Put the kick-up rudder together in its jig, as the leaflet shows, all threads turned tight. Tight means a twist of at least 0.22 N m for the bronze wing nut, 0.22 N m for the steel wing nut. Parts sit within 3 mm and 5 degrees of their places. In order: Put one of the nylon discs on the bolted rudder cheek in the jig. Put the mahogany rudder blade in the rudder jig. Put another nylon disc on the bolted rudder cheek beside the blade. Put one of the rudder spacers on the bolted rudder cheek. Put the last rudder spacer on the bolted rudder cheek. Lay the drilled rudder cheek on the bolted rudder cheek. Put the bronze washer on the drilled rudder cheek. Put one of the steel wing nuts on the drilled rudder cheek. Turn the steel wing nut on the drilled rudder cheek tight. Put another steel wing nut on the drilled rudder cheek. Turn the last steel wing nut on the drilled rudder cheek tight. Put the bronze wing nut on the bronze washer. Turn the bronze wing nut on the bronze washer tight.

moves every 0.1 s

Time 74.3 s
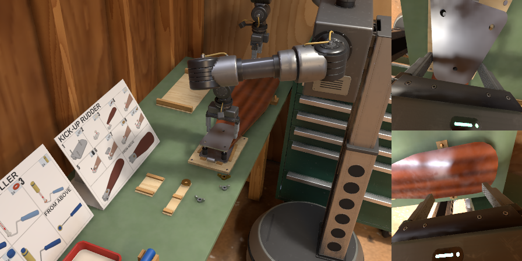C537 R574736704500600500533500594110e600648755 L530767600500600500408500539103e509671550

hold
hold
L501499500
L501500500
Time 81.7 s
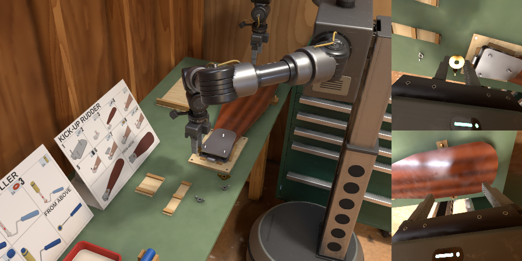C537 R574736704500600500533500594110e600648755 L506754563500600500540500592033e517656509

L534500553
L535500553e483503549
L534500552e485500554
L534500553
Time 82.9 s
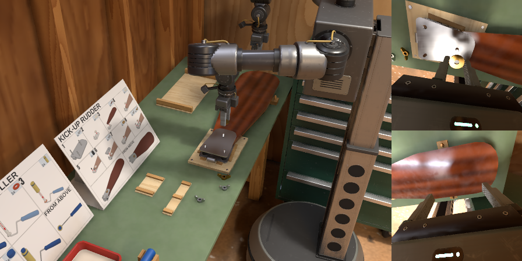C537 R573736704500600500533500594110e599648755 L532754603500600500540500592033e509660554

L498515500
L496529501
L496533500
L497526500
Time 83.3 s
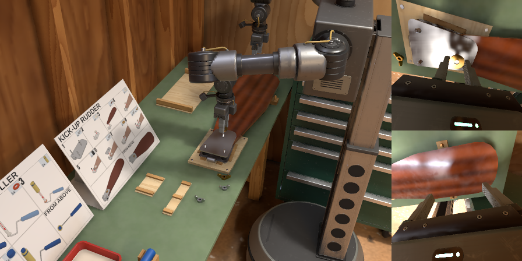C537 R574736704500600500533500594110e600648755 L531764603501600499540500592033e509667554

L500518499
L501513500
L501512501e501507504
L500514500
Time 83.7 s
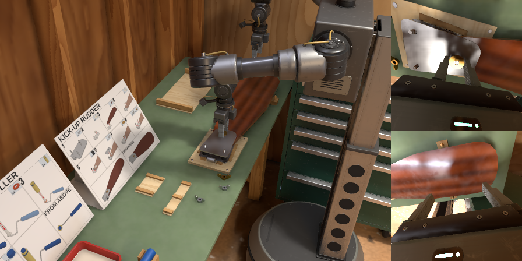C537 R574736704500600500533500594110e600648755 L531770603500600500540500591033e509671554

L500513500
hold
hold
hold
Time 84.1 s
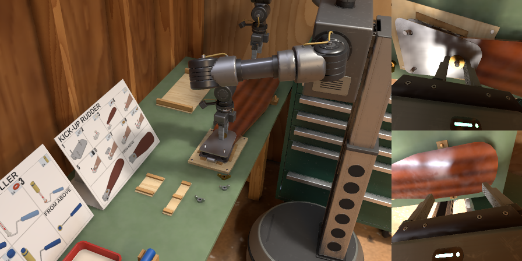C537 R574736704500600500533500594110e600648755 L531772603500600500540500592033e510673555

L500500500500500500513
hold
hold
hold
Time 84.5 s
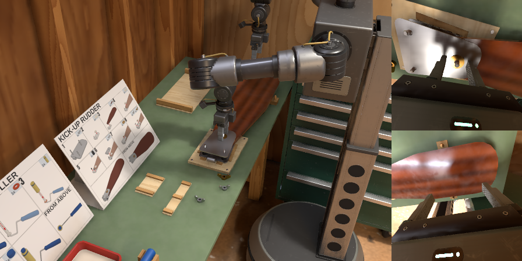C537 R574736704500600500533500594110e600648755 L531772603500600500540500592046e510673555

L500492499
L500477499
L496466489
L492464472500501500500
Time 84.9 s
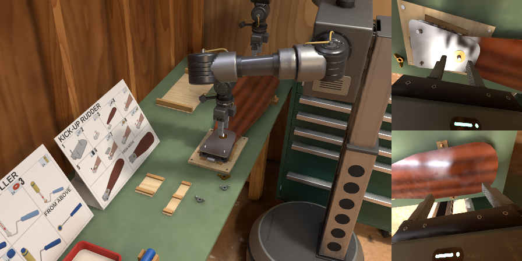C537 R574736704500600500533500594110e600648755 L530763601500600500540500592046e509668553

L487472454
L483486442500502500500e505484438
L481496435e511491432
L481500434500502500500e516493430
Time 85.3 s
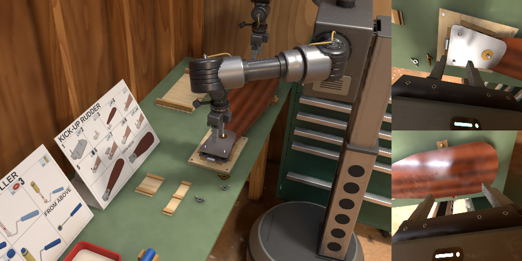C537 R573736704500600500533500594110e600648755 L523757578500600500542500591046e510660529

L482500436500502500500
L482500436
L482499436499502500500
L481500436499502500500
